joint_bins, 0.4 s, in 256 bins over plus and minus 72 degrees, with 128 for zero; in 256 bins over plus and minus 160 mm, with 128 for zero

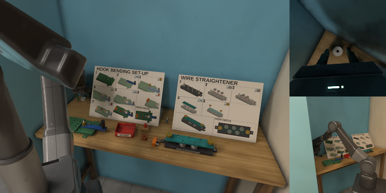R joints 7 51 60 3 49 -6, 749 -146 19, 35 -1 -94, -4 -100 0, 55. Torso joints 377. Base. Camera -418 -97 659, 80 -35 -50, -39 -92 1

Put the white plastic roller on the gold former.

128 128 128 128 128 128 0 128 128 128 128
